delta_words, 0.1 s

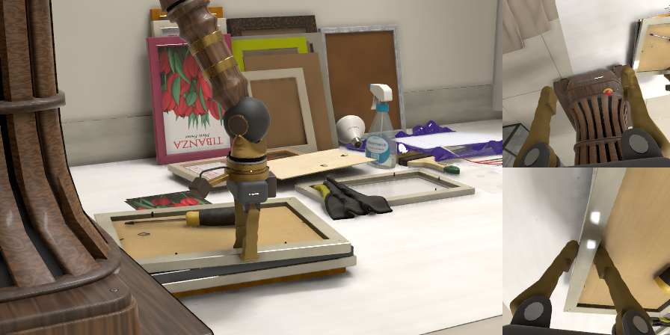R -11 444 1276, -1 100 6, -26 -6 96, 26. L -522 65 1324, 0 100 0, 90 0 44, 100. Camera 522, 0 24 97, 100 1 0

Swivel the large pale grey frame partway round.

R left 10 near 14 cw 10 close 8 L right 0 tipaway 0
